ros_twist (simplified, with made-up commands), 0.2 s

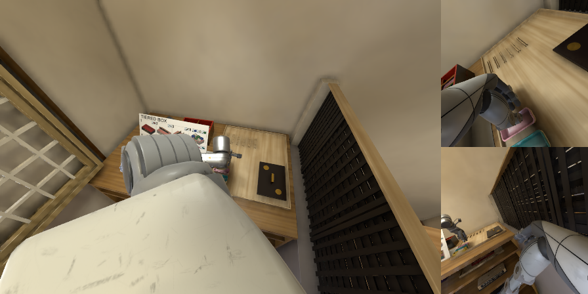R 137 -165 125, 0 85 -52, 99 8 14, 104, tips 9 -10 133, 25 112 135, 6 113 135, -11 113 131. L 325 495 59, -16 -19 -97, -62 -74 25, 14, tips 16 -36 134, 25 -66 135, 7 -66 135, -11 -44 71. Base. Head 64 48. Camera 83 72 764, 29 60 -75, 90 -43 0

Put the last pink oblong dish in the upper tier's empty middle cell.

right_twist: {linear: {x: 0.000, y: 0.000, z: 0.000}, angular: {x: 0.00, y: 0.00, z: 0.00}}
right_gripper: {position: 0.104}
right_thumb: {thumb_x: 0.000, thumb_y: 0.000, thumb_z: 0.000}
right_index: {index_x: 0.000, index_y: 0.000, index_z: 0.000}
right_middle: {middle_x: 0.000, middle_y: 0.000, middle_z: 0.000}
right_ring: {ring_x: 0.000, ring_y: 0.000, ring_z: 0.000}
left_twist: {linear: {x: 0.003, y: 0.000, z: -0.091}, angular: {x: 0.04, y: 0.01, z: -0.03}}
left_gripper: {position: 0.014}
left_thumb: {thumb_x: 0.000, thumb_y: 0.000, thumb_z: 0.000}
left_index: {index_x: 0.000, index_y: 0.000, index_z: 0.000}
left_middle: {middle_x: 0.000, middle_y: 0.000, middle_z: 0.000}
left_ring: {ring_x: 0.000, ring_y: 0.000, ring_z: 0.000}
cmd_vel: {linear: {x: 0.000, y: 0.000}, angular: {z: 0.00}}
head: {pan: 0.00, tilt: 0.00}
